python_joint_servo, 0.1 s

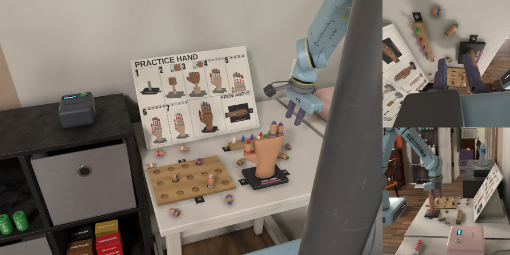R joints 29 23 10 117 -3 42 44, 487 -138 155, 13 10 -99, -98 -16 -15, 27. Torso joints 471. Base. Camera -216 359 608, 83 -23 -51, -28 -96 -3
arm.servo_j([0.507, 0.393, 0.168, 2.037, -0.058, 0.730, 0.760])
arm.gripper.move(0.027)
torso.move(0.471)
base.move(0.000, 0.000, 0.000)

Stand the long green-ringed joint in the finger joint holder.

arm.servo_j([0.646, 0.391, 0.303, 2.068, -0.035, 0.687, 0.399])
